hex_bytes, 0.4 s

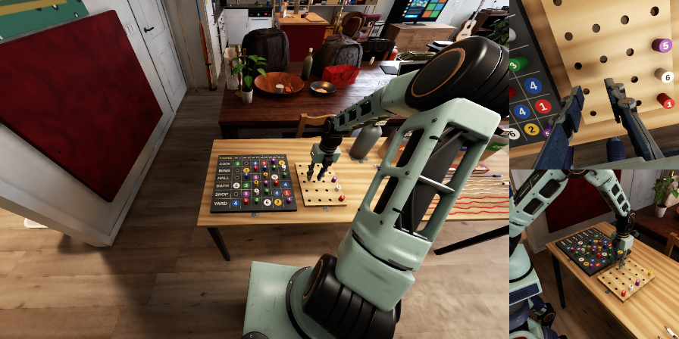R 282 630 487, 0 100 0, 100 0 3, 36. Base. Camera 1535, 0 77 64, 100 0 0

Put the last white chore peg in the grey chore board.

715C9A845800800800BD7800800800
